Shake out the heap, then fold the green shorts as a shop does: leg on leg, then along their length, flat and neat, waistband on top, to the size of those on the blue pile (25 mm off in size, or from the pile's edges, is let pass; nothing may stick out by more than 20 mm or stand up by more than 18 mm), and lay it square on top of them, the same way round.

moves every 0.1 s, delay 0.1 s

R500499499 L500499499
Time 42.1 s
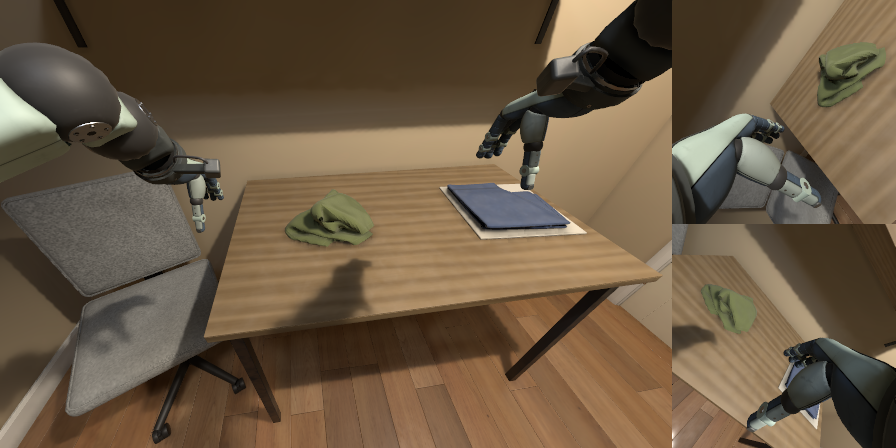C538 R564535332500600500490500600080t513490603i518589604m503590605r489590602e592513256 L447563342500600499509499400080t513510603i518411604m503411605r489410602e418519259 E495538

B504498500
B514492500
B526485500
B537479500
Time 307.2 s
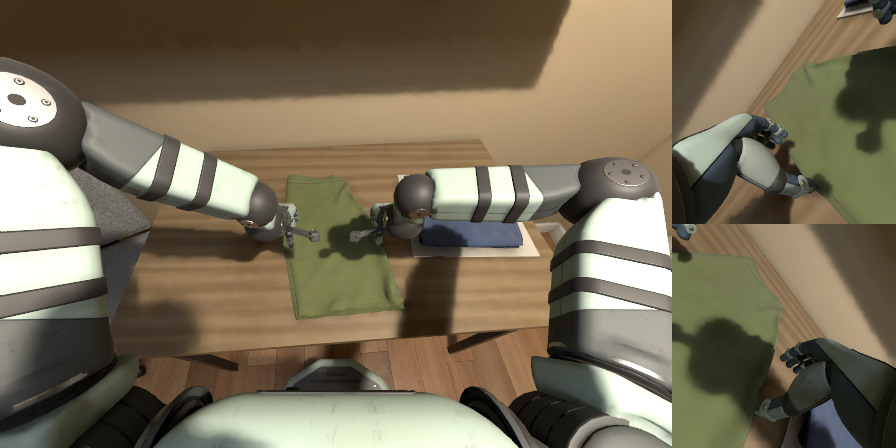C555 R531631339500600500496500600063t512502605i518577606m504577605r489577602e590557303 L477631337500600500501500400063t513499604i518423606m503423605r490423603e441527296 E500555

hold
hold
hold
R500504499 L500504499
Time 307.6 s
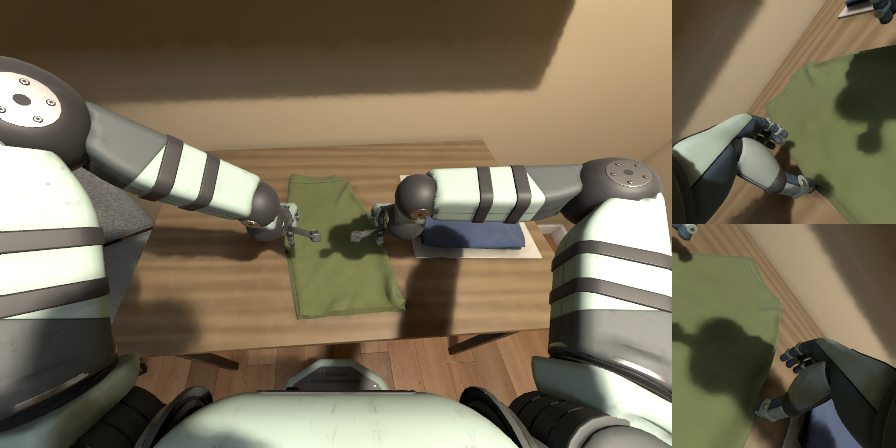C555 R531631339500600500496500600063t512502605i518577606m504577605r489577602e590556302 L477631337500600500501500400063t513499604i518423606m503423605r490423603e441527296 E500555

R499509499e496501502 L500509499
R499515499e496500502 L501515499
R499519500 L501519499
R498521499 L500521499
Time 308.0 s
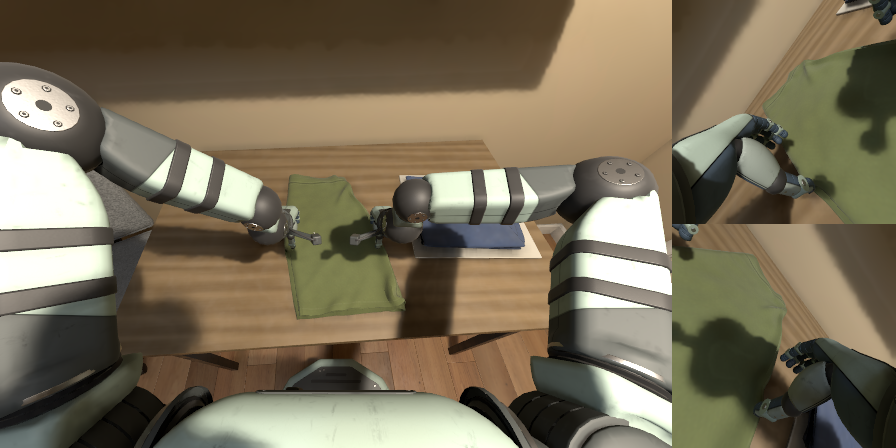C555 R531637339500600500496500600063t512502605i518577606m504577605r489577602e588558303 L478636337500600500501500400063t513499604i518423606m503423605r490423603e443532299 E500555

R498520499 L500521499
R499516499 L500516499
R499512499 L501511499
R500505499 L501505499
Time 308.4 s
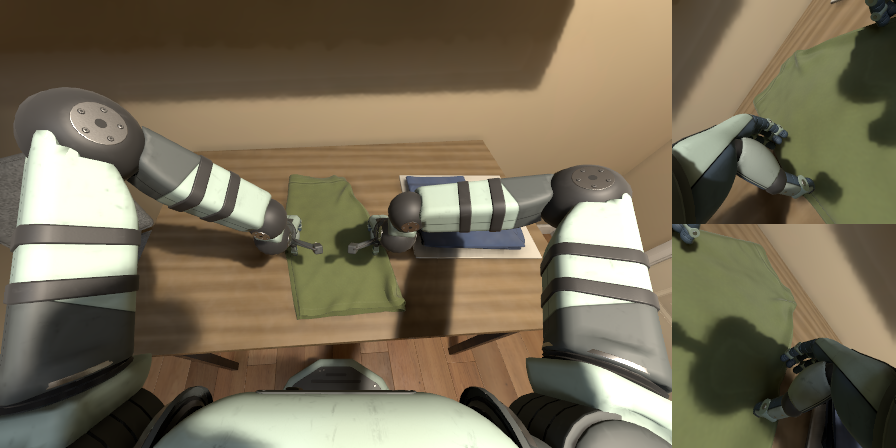C555 R530645339500600500496500600063t512502605i518577606m504577605r489577602e587562304 L478645337500600500501500400063t513499604i518423606m503423605r490423603e444537302 E500555

hold
hold
hold
R498502500 L499503495
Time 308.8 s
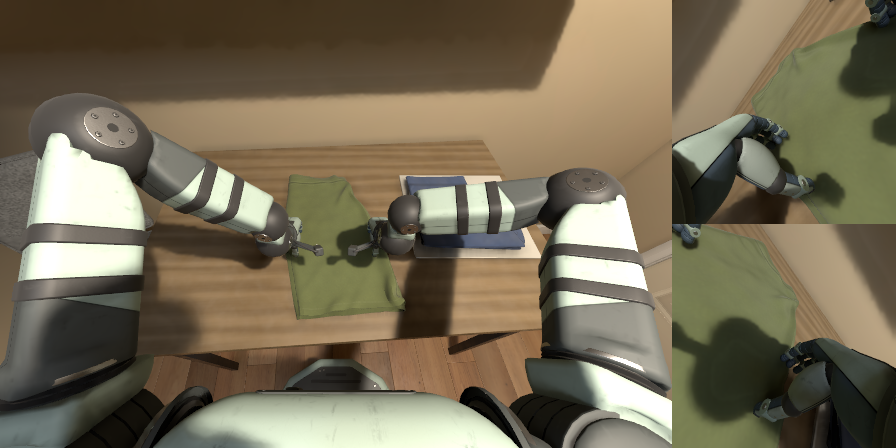C555 R530646339500600500496500600063t512502605i518577606m504577605r489577602e587563304 L478646337500600500501500400063t513499604i518423606m503423605r490423603e445538302 E500555

R496504501500501500500 L500505493
R497503501 L500503495
hold
hold
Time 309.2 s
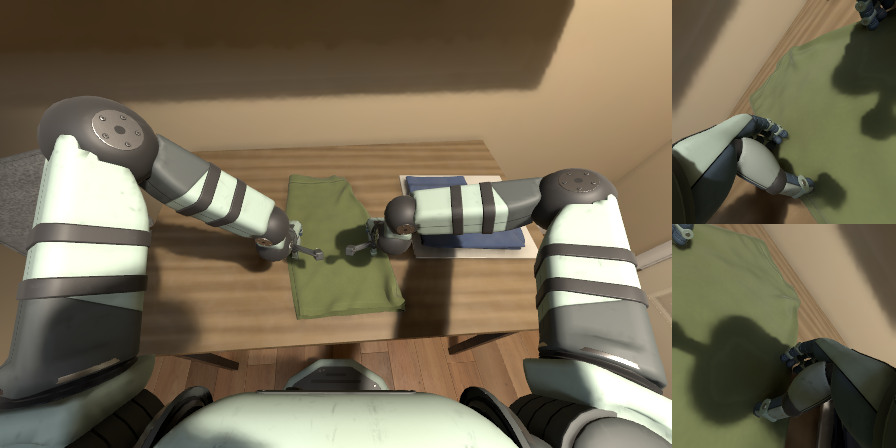C555 R529647340500600500497500600063t512502605i518577606m504577605r489577602e586564305 L478647336500600500500500400063t513499604i518423606m503423605r490423603e445539303 E500555

hold
R500500498 L500500499
R500502499 L500502499
R500503499 L500503499
R499503499 L500503499
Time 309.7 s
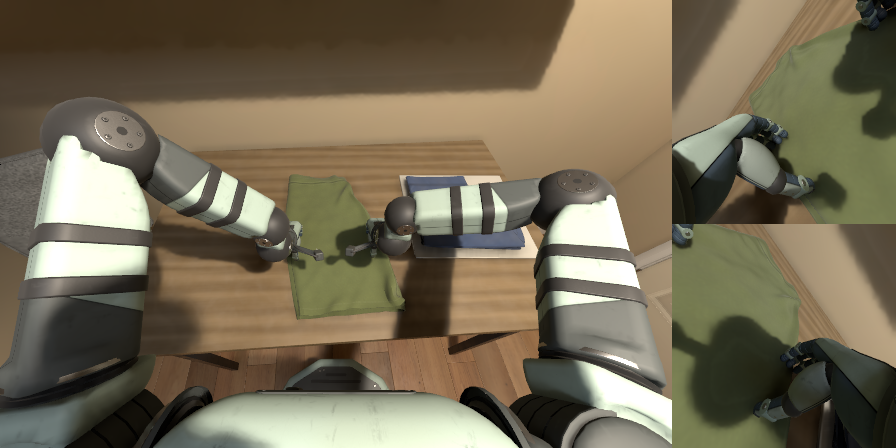C555 R529648340500600500497500600063t512502605i518577606m504577605r489577602e586564305 L478648336500600500501500400063t513499604i518423606m503423605r490423603e445539303 E500555

R499503499 L500503499
R500503499 L500503499
R500503499 L500503499
R500503499 L500503499
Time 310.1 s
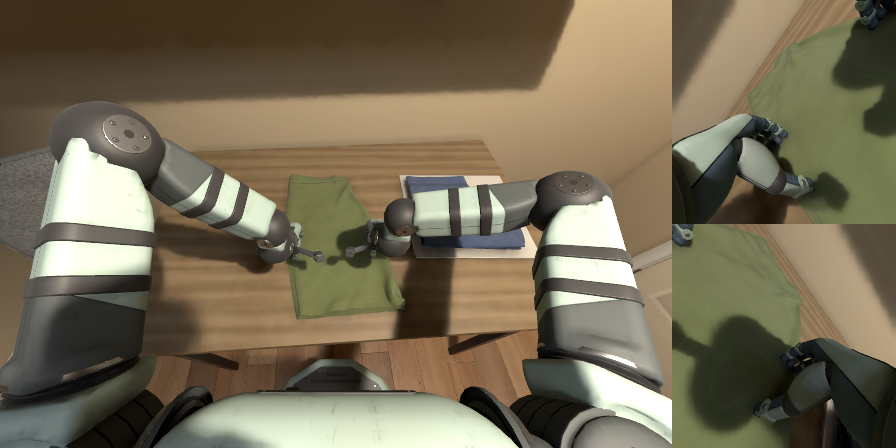C555 R529649340500600500497500600063t512501605i518577605m504577605r489577602e585565305 L478649336500600500501500400063t513499604i518423606m503423605r490423603e446541304 E500555

L500503499
Rt501500500 L500503499
L500503499
R500503498 L500503499
Li500499500
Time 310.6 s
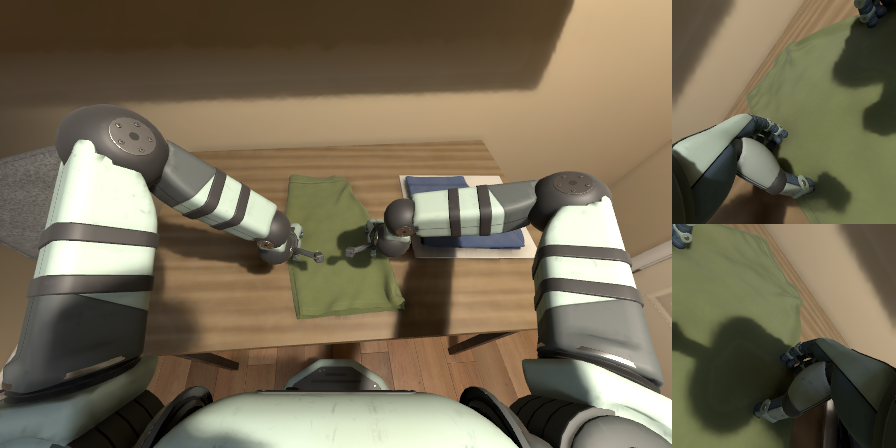C555 R529649340499600500497500600063t512501605i518577605m504577605r489577602e585565306 L478650336500600501501501400063t513499604i518423606m503423605r490423603e446542305 E500555

Lm500499500r500499499
R500503499t502500499 Lt500499500
hold
Li500499499
Rt502501500m499500500
Rt502501501
Rt500506501i500497500m500497500r500496500 Lt500495500i500503500m500504500r500505501
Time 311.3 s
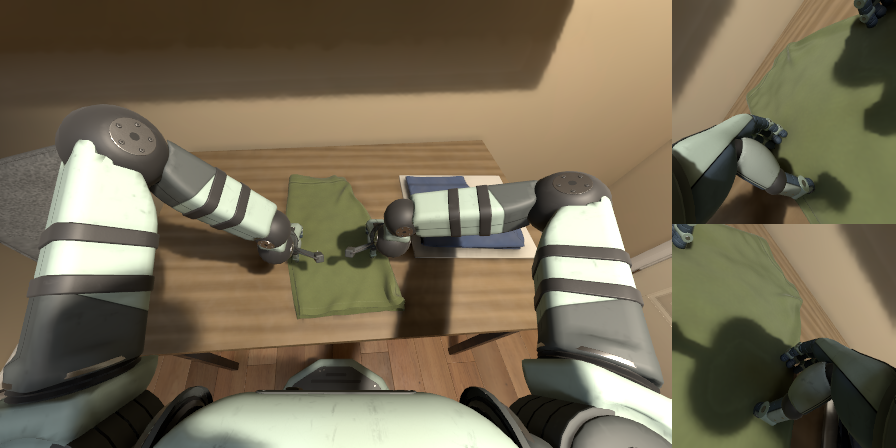C555 R529649340499600500497499600064t513501604i518577605m503577605r489577602e585565306 L478650336500600501501501400064t513499604i518422605m503423605r490422602e446542305 E500555

Rt500507501i500495500m500495500r500495500 Lt500494500i500507500m500505500r500506501
Rm500495500r500495500 Lt500494500i500507500m500505500r500506500
Ri500495500m500495500r500495500 Lt500493500i500507500m500505500r500505500
Ri500495500m500495500r500495500 L499503499i500506501m500505501r500505500
